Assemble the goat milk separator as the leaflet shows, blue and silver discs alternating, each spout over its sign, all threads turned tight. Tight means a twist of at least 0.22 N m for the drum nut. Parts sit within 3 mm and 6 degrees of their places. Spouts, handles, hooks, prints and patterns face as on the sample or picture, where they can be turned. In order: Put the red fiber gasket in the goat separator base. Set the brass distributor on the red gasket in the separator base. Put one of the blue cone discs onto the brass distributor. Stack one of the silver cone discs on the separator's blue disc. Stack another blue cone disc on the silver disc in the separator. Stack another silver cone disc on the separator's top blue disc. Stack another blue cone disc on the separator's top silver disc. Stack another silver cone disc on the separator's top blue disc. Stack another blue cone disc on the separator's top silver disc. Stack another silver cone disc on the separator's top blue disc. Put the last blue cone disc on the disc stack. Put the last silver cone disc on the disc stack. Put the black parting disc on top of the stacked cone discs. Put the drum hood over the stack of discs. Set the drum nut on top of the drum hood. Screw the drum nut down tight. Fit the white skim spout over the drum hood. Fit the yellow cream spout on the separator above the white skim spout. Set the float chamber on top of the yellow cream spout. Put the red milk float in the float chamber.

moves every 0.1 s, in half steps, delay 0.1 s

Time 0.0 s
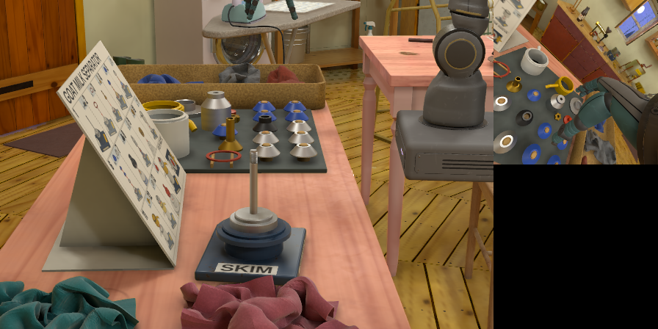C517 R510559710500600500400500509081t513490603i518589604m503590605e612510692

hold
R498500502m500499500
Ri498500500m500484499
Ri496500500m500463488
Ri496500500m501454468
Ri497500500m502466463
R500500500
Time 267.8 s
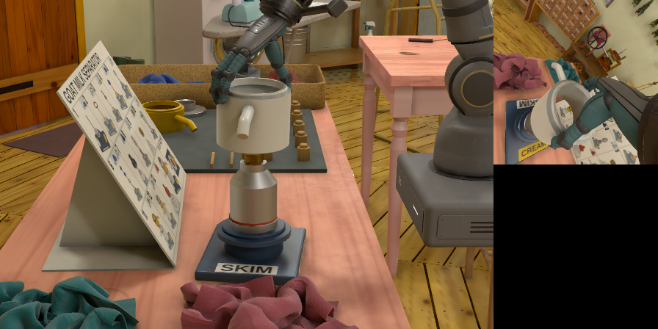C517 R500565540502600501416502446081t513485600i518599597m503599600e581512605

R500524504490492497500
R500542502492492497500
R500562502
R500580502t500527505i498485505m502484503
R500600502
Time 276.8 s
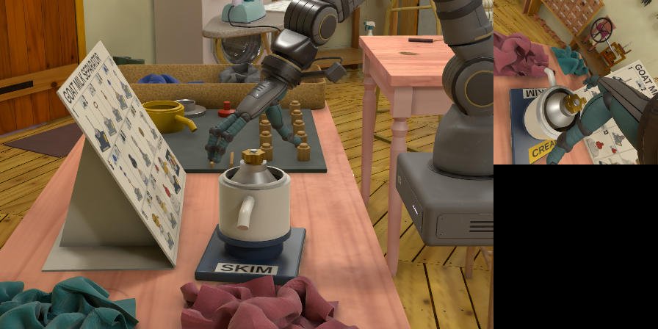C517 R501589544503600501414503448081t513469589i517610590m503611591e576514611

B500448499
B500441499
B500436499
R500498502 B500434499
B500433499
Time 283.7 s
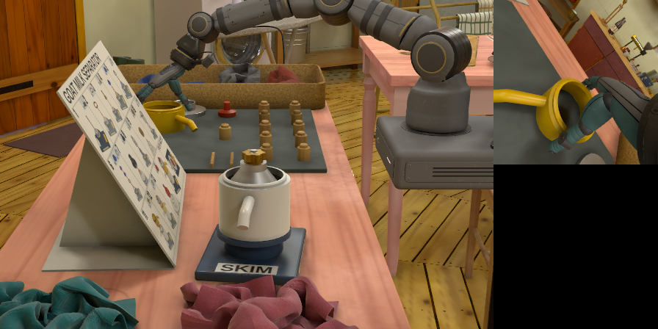C517 R447616718502600501404503473081t513481598i518605594m503603597e545552711

hold
hold
Rt500502501i500497502m500498501
Rt500513504i499490505m500493502
Rt501525507i499483507m500489503
Rt501527506i499483506m500488503
Rt501526506i499483506m500488503
hold
Rm501488503
Rt501525505
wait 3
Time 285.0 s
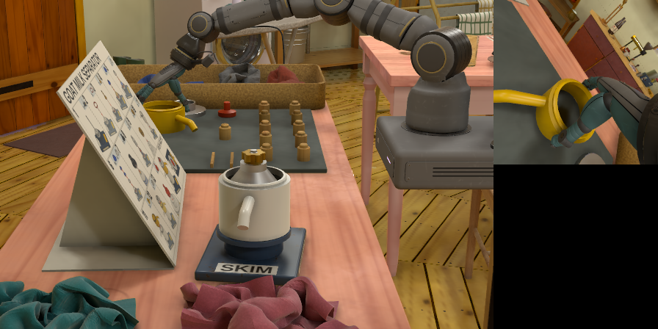C517 R447616718502600501404502473081t513487600i518601596m503601598e545552711

hold
R500500498
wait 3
R502486496500498500500
R505470491500494500500
R513452475500482500500t499524505m501487503
R523444456500470500500
R531444443500458500500e521470508
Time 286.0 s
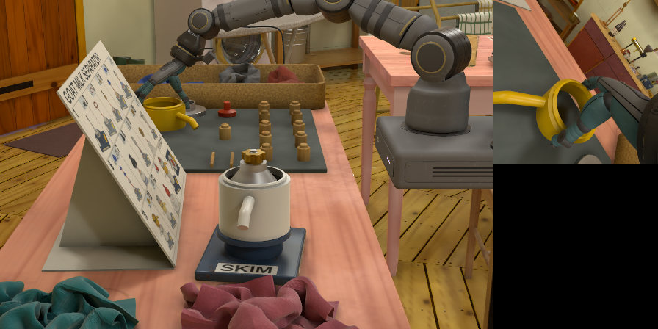C517 R448612716502600501405502468081t513487601i518601596m503601598e547549711

R536450434500452500500e521472508
R536456430500448500500e517478508
R537460428500448500500e514482504
R539464428500448500500
R539464428500448500500
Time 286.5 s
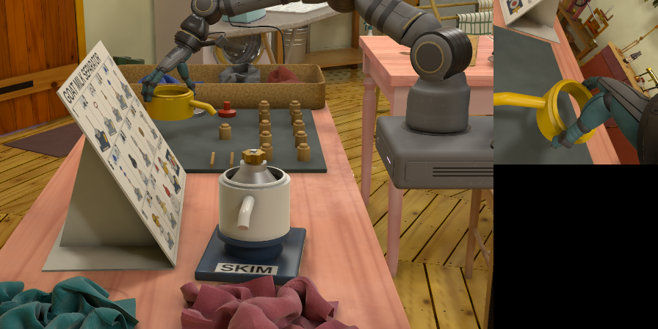C517 R455603703502600502421502439081t512486601i518600596m503600598e550544713

R539464428500448498500
R539464428498448498500t502524505
R539466428498448498500
R541466428498448500500
R540464430498448500500
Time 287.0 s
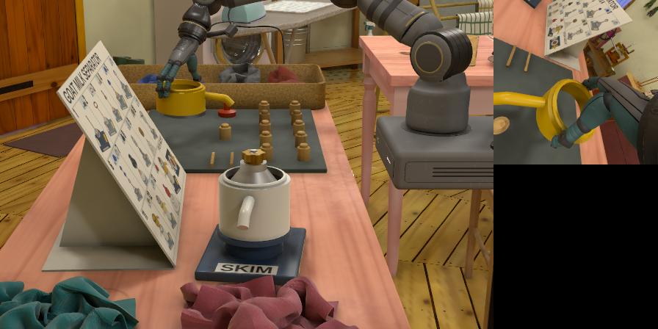C517 R462597690501600502444503417081t513486601i518600596m503600598e551542711

R540464430500448500500
R540466430500448500500
R542466430500448500500
R544466431498448498500
R544464433498448498500
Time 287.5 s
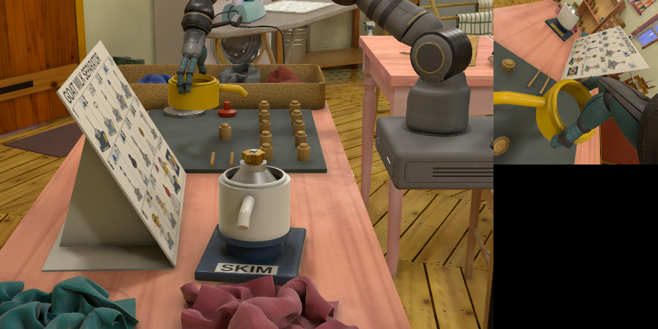C517 R470591676500600503476502403081t513486601i518600596m503600598e551540709

R544464433500448498500
R544466433500448500500
R546466433500448500500
R546466433498448500500
R546464435500448500500
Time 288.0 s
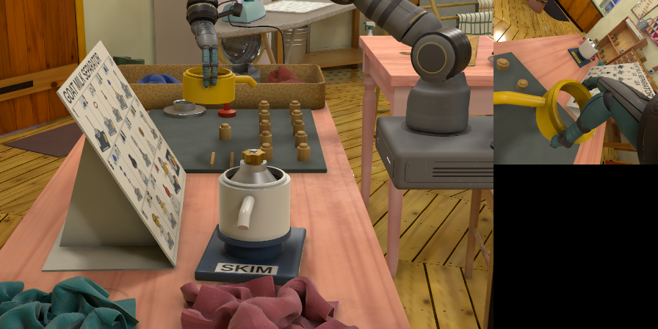C517 R479584662500600502515502401081t513486601i518600596m503600598e548539702

R546464435500448498500
R548466435500448498500
R548466435500448498500
R548466435500448500500
R548466435500448500500t500524505i499485506m501486504
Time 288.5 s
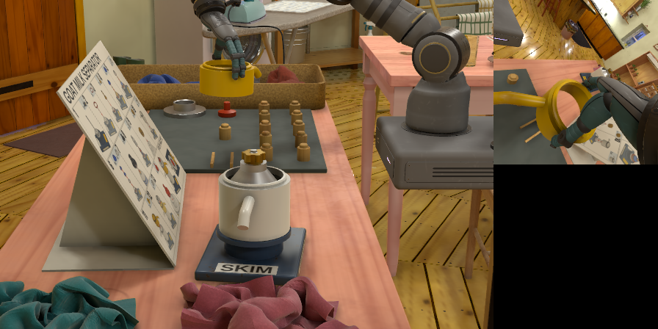C517 R487578650499600502545502411081t513486601i518600596m503600598e546538696

R548468435498448500500
R548472437498450498500
R540482448500458498500
R531492459500466500500
R519498476
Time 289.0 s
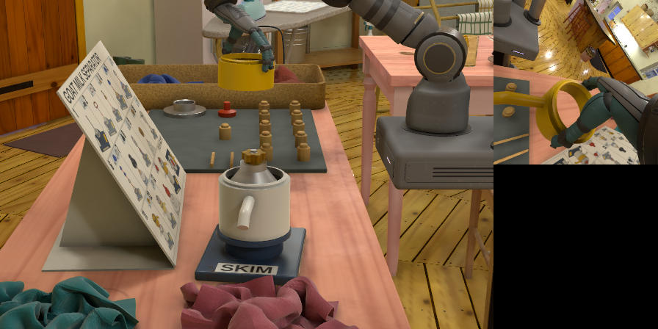C517 R497572636499600502574502433081t513486600i518600597m503600599e544539686

hold
R504500496
hold
hold
hold
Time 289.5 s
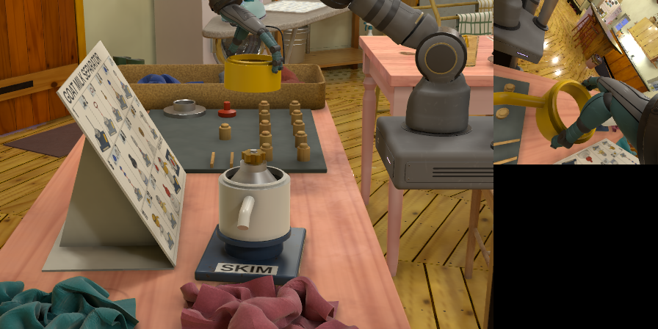C517 R499572634499600501579502438081t513486600i518600597m503600599e544539685

hold
hold
Ri498486505
R502498504
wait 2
R500496502
hold
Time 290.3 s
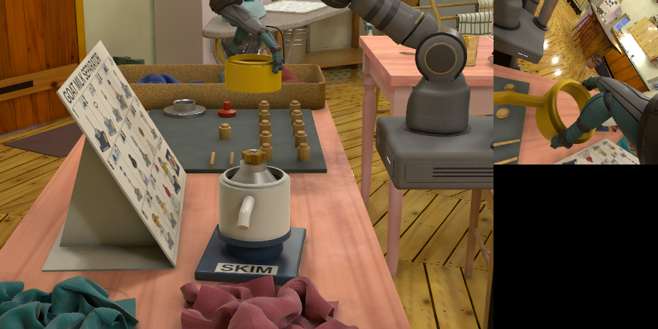C517 R499572634498600501579502438081t513486600i518600597m503600599e544539685

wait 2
B500502500
B500509500
B500520500
B500531500
B500541501
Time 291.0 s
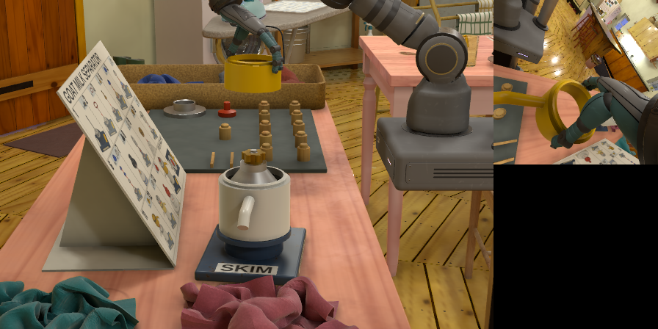C517 R499572631499600501579502438081t513486600i518600597m503600599e544539681

B500549501
B500557500
B500563500
B500567501
B500569501
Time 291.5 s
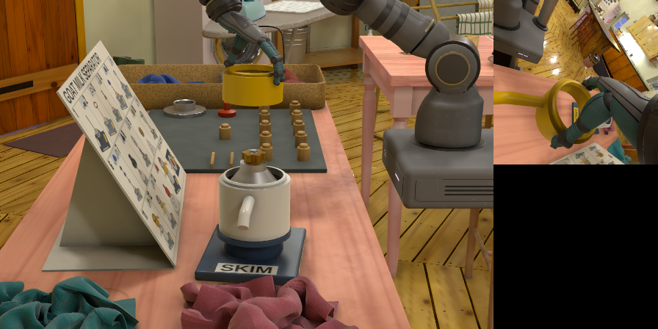C517 R499572600499600501579502438081t513486600i518600597m503600599e544539648

B500570500
B500570500
B500568501
B500564501
B500558500
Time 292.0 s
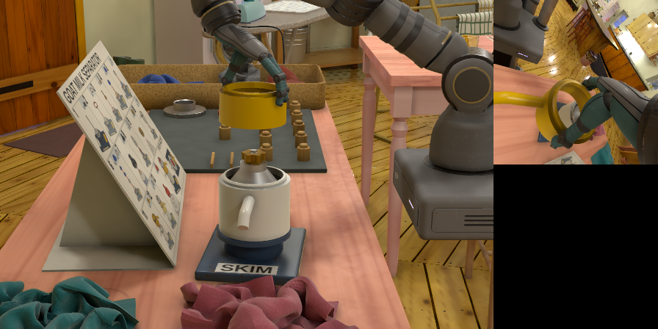C517 R499572564499600501579502439081t513486600i518600597m503600599e544539612

B500550500
B500542500
Rt502525505i498487505 B500533501
B500523500
B500511500
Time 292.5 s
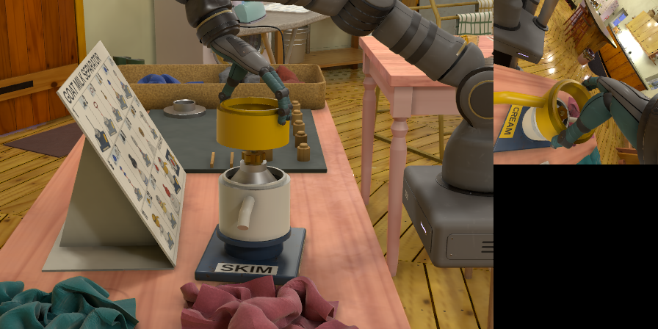C517 R499572540499600501579502439081t513486600i518600597m503600599e544539591

hold
hold
hold
Rt499525505
hold
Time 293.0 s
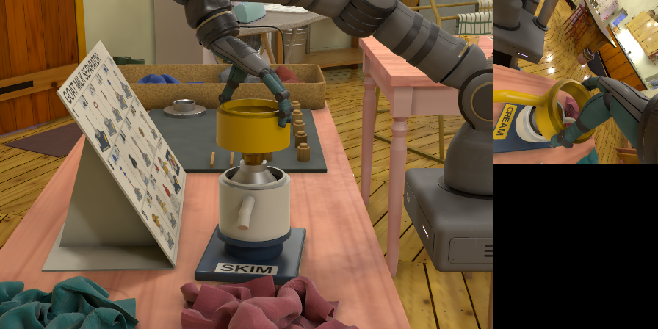C517 R499572539499600501579502439081t514486600i518600596m503600599e544539590

hold
R501514508500504498500
R500532514502506496500
R498556514502506496500
R499570510
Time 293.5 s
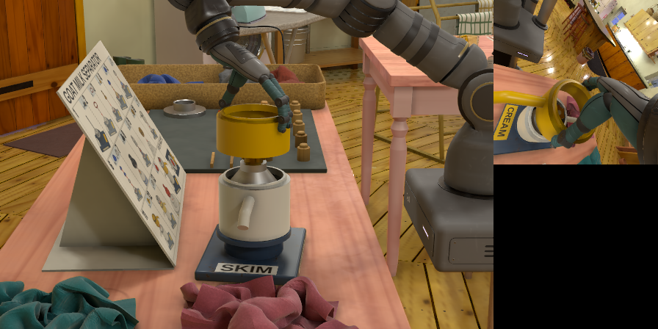C517 R499575540500600502578502437081t513486600i518600596m503600599e544539592

R500566504
R502552502t499519505i499490504m501489503
R502530502t500506502i500497501m500496501
Rt500499500i500501500m500501500
Rt499499499i500501499m500501499
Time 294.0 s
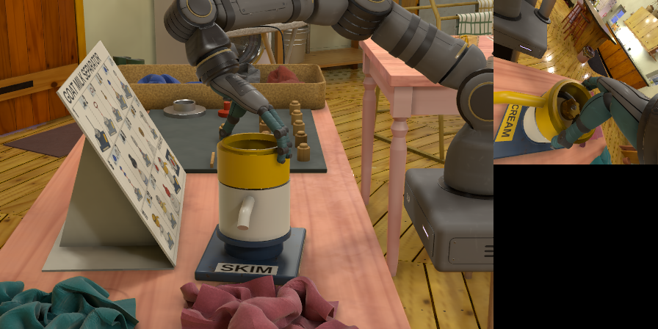C517 R499586541500600502577501436081t513484600i518602596m503601599e543541595

Rt500499499i500502498m500502498
Rt502498499i500502498m500502498
Rt499494497i500506496m500506495
Rt500489492i500506496m500508493
Rt499489491
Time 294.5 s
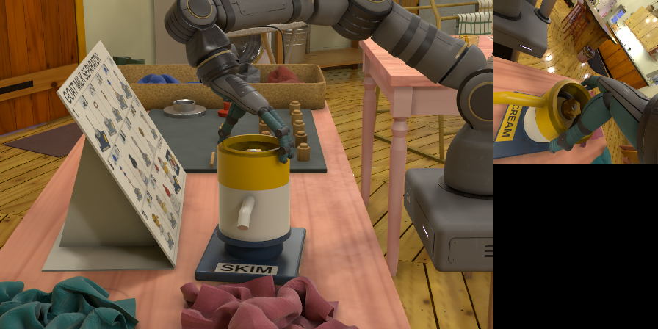C517 R499586541500600502577501436081t513479598i518606592m503606595e543541595

Rt500493493
Rt500497496
Ri500501499
Rt500499499
Rt500499500
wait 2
R500484502
R500468502
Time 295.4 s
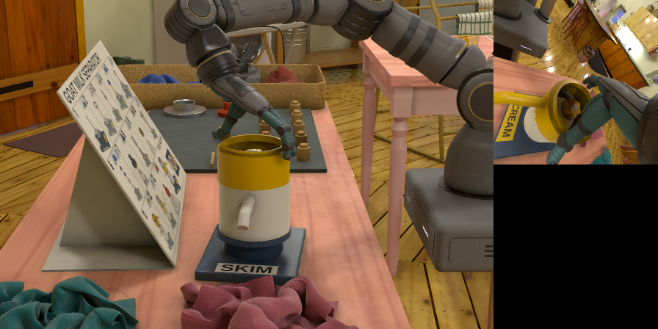C517 R499586541500600502577501436081t513469589i518610590m503611590e543541595

R500454500
R500452500
R500464500
hold
hold
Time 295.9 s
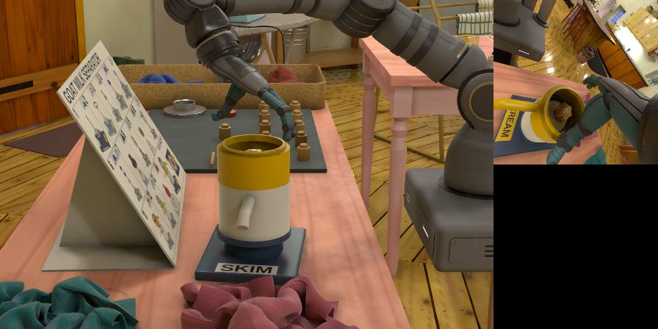C517 R499579541500600502577501436081t513469589i518610590m503611590e544539593

hold
hold
hold
B500495500
B500487500
B499477500
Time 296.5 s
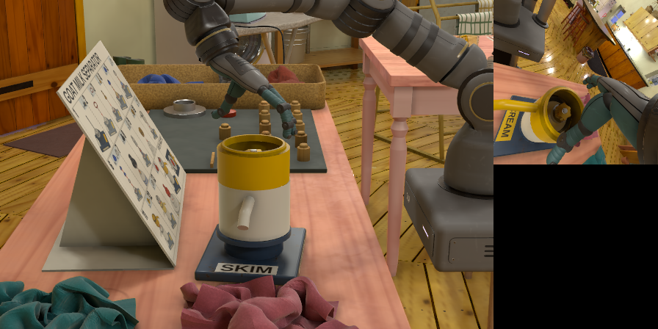C517 R499578543500600503577501436081t513469589i518610590m503611590e544539595

B499469500
B498460500
B498452500
B498445500
B498440500
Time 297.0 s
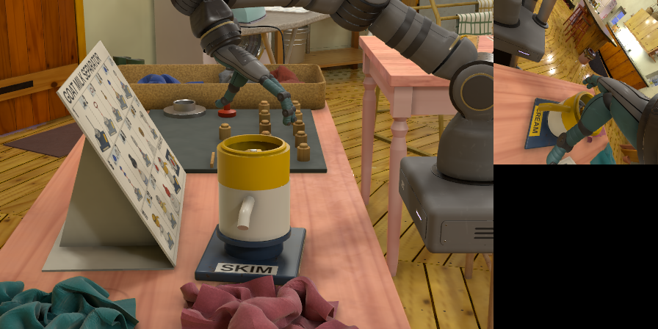C517 R500578565500600503577501436081t513469589i518610590m503611590e544539617

B498435500
B498431500
B498428500
B498427501
B498428501
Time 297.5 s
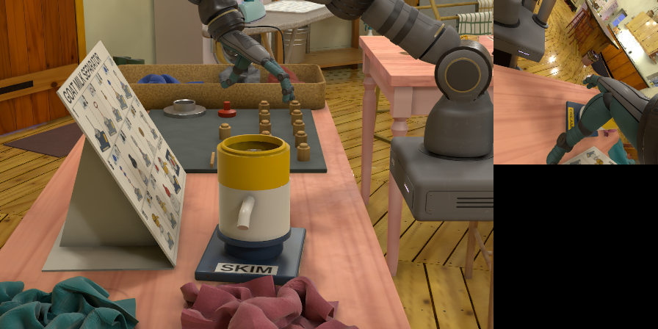C517 R501578601500600502577501436081t513469589i518610590m503611590e545539653

B497429500
B497432500
B498436500
B498441500
B498447500
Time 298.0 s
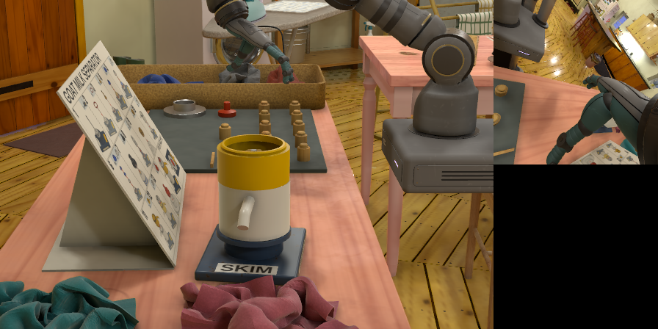C517 R502578636500600502577501436081t513469589i518610590m503611590e547539688

B498454500
B499462500
B499470500
B500479500
B500489500
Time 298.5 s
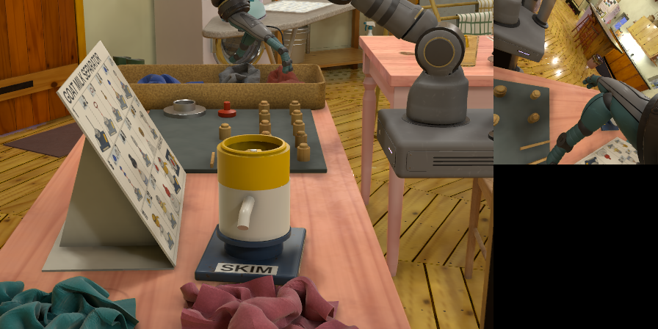C517 R502578655500600502577501436081t513469589i518610590m503611590e547539706

hold
hold
hold
hold
hold
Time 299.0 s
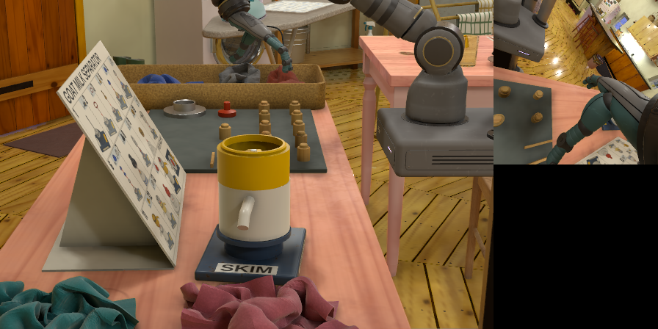C517 R502578655500600502577501436081t513469589i518610590m503611590e547539707

R495490511500506500500
R487482525500516500500
R474484547500528500500
R466496562498540500500t500502503i500497503m500497503
R458510576498546502500t500508507i500492507m500492507
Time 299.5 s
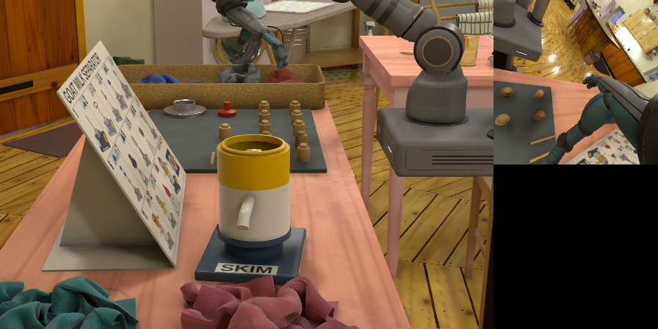C517 R500576659501600502571501430081t513469589i518610590m503611590e548539709

R456520579498550502500t500511509i500488509m500489509
R454524581500552502500t500510507i500487509m500488509
R454528583500552500500i500487508m500487508
R456528583500552500500t500504502i500487507m500487506
R456528583500552502500t500504502i500486504m500487503
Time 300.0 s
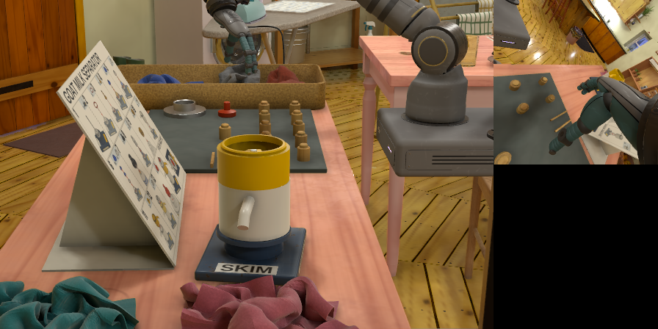C517 R490581676501600501540501408081t513482599i518591603m503592604e552538720

R458530583500552502500t500506503i500488502m500488501
R458528583500552502500t500507503i500494500m500495500
R458530583500552502500t500508503i500497500m500495500
R458530583500552502500t500511502
R458530583500552502500
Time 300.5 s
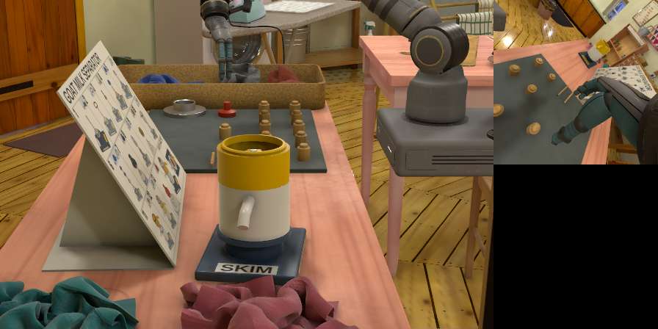C517 R482587692500600501506501400074t513493604i518579605m503580605e555538727

R459528584500552502500t500504501
R461528584500550502500t500508501i500495500m500497500
R461528584500550502500t500503500i499500500m501500500
R461530584500552502500t500501500i500501500
R461530584500552502500m500501500
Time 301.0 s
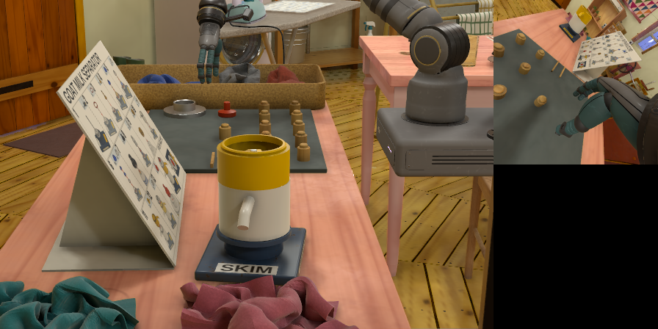C517 R475592707500600501475500403064t513501605i518577606m504578605e556539731

R463530586502552502500
R463528584502552502500
R465528586502552502500
R465528586500552502500
R465530586500552502500
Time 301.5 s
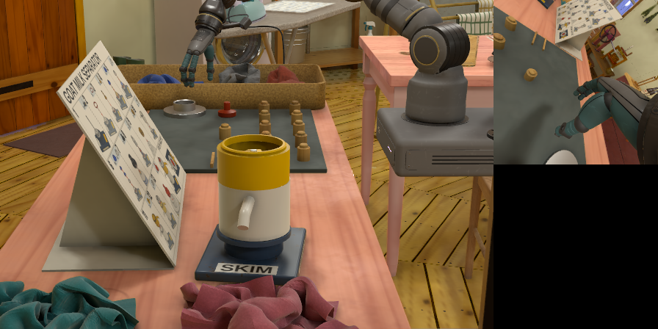C517 R467599725499600501439500420066t513500605i518578605m503578605e558542736

R465530586502552502500
R465530586502552502500
R467530585502552502500
R467530585502550502500
R470534583502550500500
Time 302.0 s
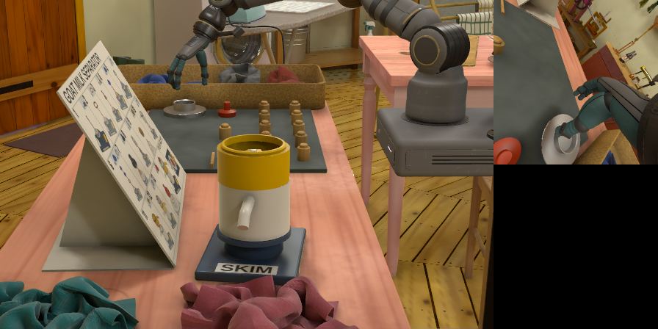C517 R460605742499600502416500446066t513500605i518578605m503578605e556546737

R473534571502542500500
R479534554502532500500
R486524533502520502500
hold
hold
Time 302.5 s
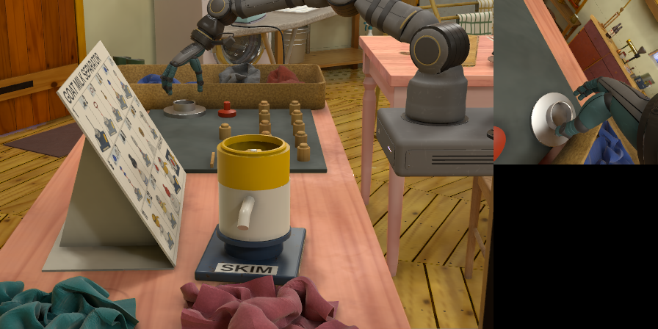C517 R456611752499600503406500465066t513500605i518578605m503578605e553551737

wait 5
R500500498
hold
hold
hold
R500516500500500498500
R500534500
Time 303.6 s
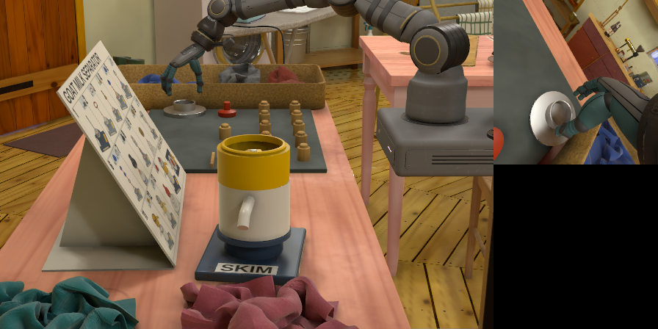C517 R456611752498600503406500466066t513500605i518578605m503578605e553551737

R500550500
R500552500
R500538500
hold
hold
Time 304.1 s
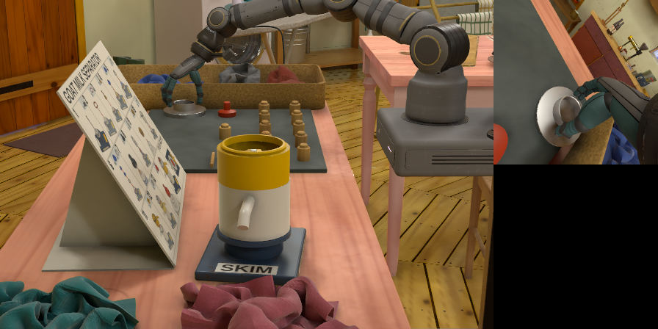C517 R456619752499600503406501466066t513500605i518578605m503578605e552554738

Rt500502500i500498500m500497500
Rt500504500i500496500m500495500
Ri500496500m500495500
Rt500504500i500496500m500495500
Rt500504500i500496500m500495500
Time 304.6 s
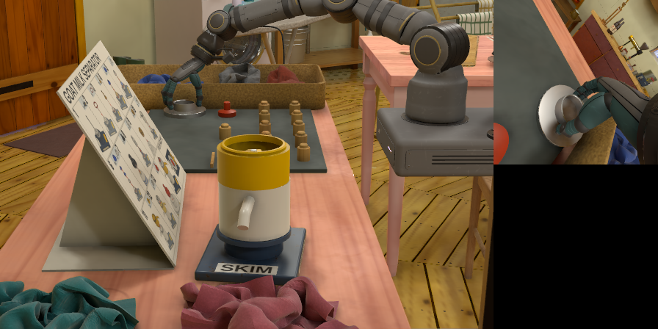C517 R456620752499600503406501466058t513503605i518574605m503574605e552554738

Ri500496500m500495500
Rt500504500i500495500m500495500
Rt500499500i500495500m499500500
Ri499500500m500499500
Rt500505500i500498500m500498500
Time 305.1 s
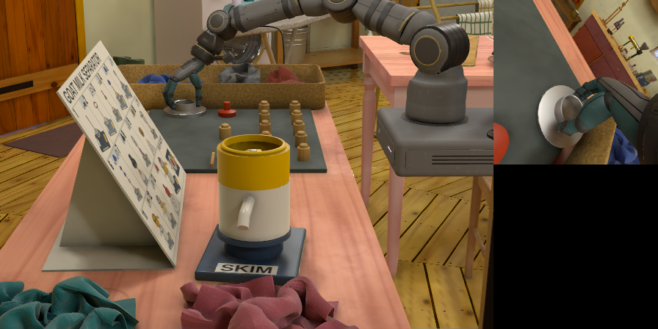C517 R456620752499600503406501466052t513505605i517569606m503569605e552554738

Rt500512499i500495499m500496499
Rt500514499i500493499
Rm500496499
Rt501513499i500491499m501494499
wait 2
R500484496
R503468488
R509452459
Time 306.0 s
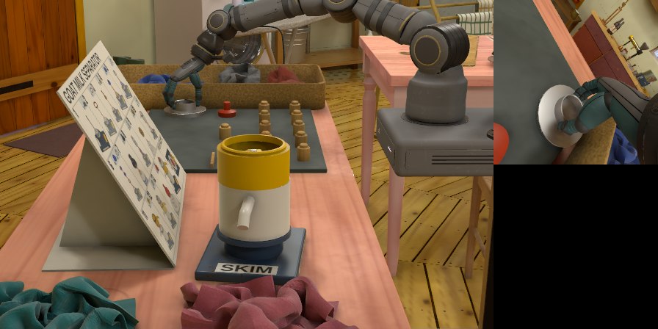C517 R456618752499600503406501466049t513507604i518568605m504568605e552553738

R517444426
R523444394500498500500e533416474
R528448374
R531454365498496500500
R533458359
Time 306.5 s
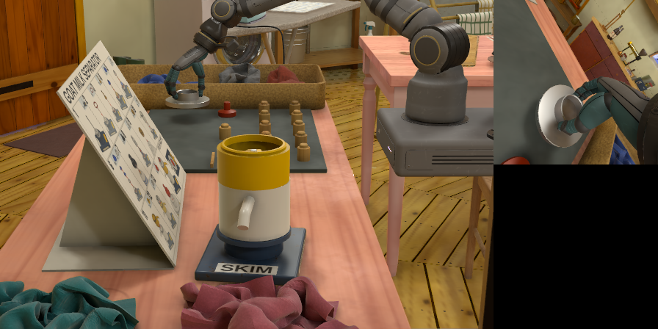C517 R460609736499600504406500465049t513507604i518568605m504568605e557541734

R535460359
R535460359500496498500
R535460361
R535462361
R537462361498498500500
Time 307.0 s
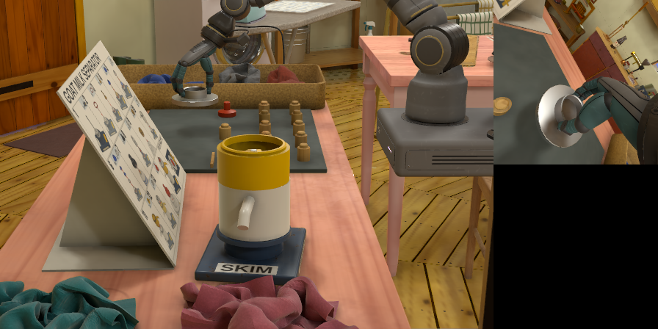C517 R466601708499600504407501463049t513507604i518568605m504568605e563528723

R539462360498496500500
R539460360
R539460362
R541460362500496500500
R543462362
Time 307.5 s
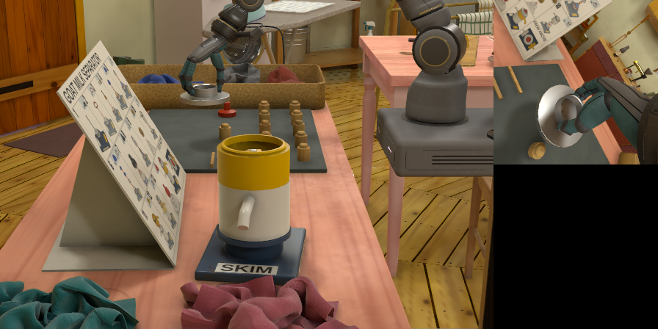C517 R474594680499600503408500462049t513507604i518568605m504568605e568520709

R543460362500496500500
R543462364498496498500
R543460364
R545460364
R547460363500498500500
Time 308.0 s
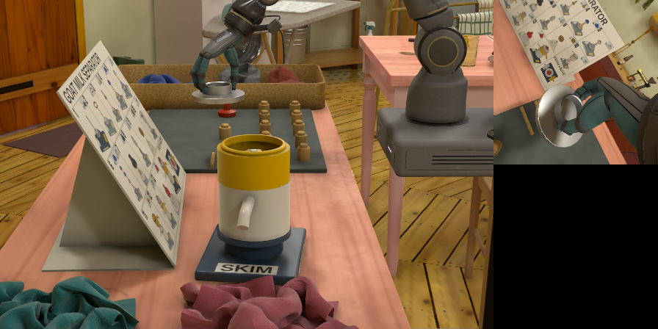C517 R482587653500600503409501459049t513507604i518568605m504568605e572517699

R547460365500496500500
R547460365
R549462367
R551462365498498500500
R551462365498496500500
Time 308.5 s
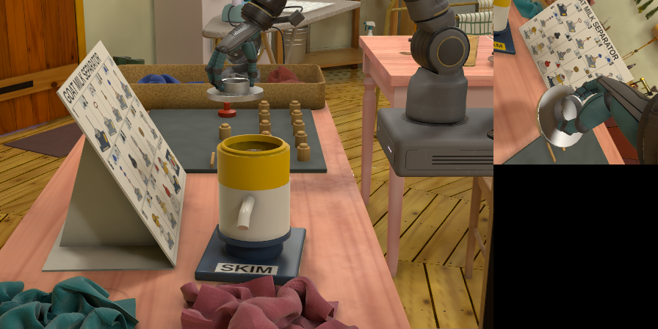C517 R492578624500600503409501458049t513507604i518568605m504568605e573518687

R551462367
R550466371
R544478391500498500500
R533492415
R520500450
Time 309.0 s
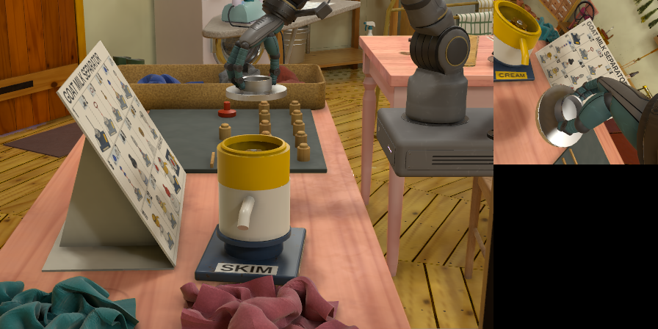C517 R501573600500600503410501456049t513507604i518568605m504568605e570523676

hold
hold
R500498500
hold
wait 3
Rt502513499m500494499
